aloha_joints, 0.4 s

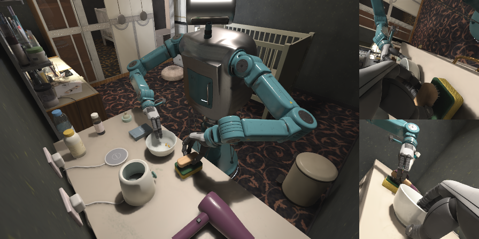R joints 77 24 -87 100 -136 17 -152, 498 118 861, 15 54 -83, 34 76 56, 28, tips 15 25 124, 20 68 126, 5 68 125. L joints 32 67 -13 109 102 -73 -83, 480 320 880, 42 -6 -91, 12 99 0, 28, tips 15 -24 124, 21 -67 125, 5 -68 125. Torso joints 214. Camera 780 670 1417, -46 -64 -61, -80 60 -3
[0.554, 1.163, -0.221, 1.902, 1.781, -1.269, -1.453, 0.29, 0.015, -0.024, 0.124, 0.021, -0.067, 0.125, 0.005, -0.068, 0.125, 1.349, 0.415, -1.527, 1.748, -2.378, 0.295, -2.647, 0.29, 0.015, 0.025, 0.124, 0.020, 0.068, 0.126, 0.005, 0.068, 0.125, 0.214]

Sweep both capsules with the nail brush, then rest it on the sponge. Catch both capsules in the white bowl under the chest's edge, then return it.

[0.551, 1.161, -0.222, 1.898, 1.779, -1.267, -1.458, 0.14, 0.018, -0.045, 0.118, 0.021, -0.052, 0.121, 0.005, -0.061, 0.123, 1.353, 0.421, -1.525, 1.757, -2.376, 0.298, -2.645, 0.33, 0.015, 0.022, 0.124, 0.021, 0.071, 0.126, 0.004, 0.072, 0.126, 0.214]
